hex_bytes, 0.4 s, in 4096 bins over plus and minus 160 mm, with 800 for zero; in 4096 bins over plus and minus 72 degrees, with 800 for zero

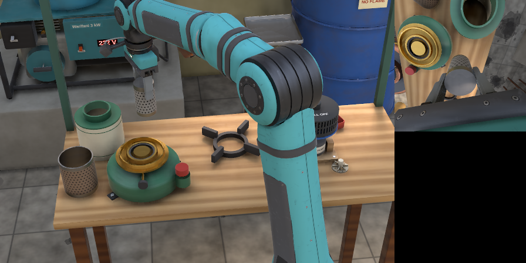R -171 890 1327, 0 100 0, -46 0 89, 53. Camera 1799, -2 62 79, 100 4 0

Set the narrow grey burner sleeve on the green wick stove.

A5F4468077FF8016959BF
